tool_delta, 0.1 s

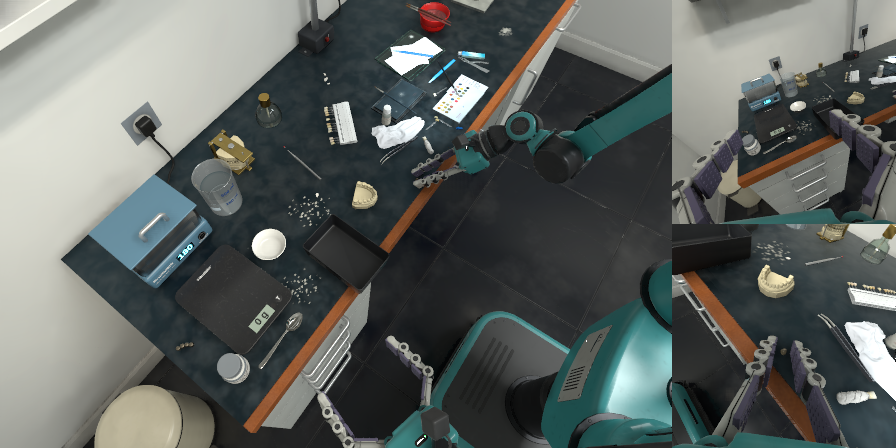R 178 864 574, -76 64 -4, -5 0 100, 22. L 4 637 89, -60 29 75, 79 5 62, 116. Camera 887, -4 89 46, 100 4 0

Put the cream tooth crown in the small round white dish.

R500500499501500499486 L500500500
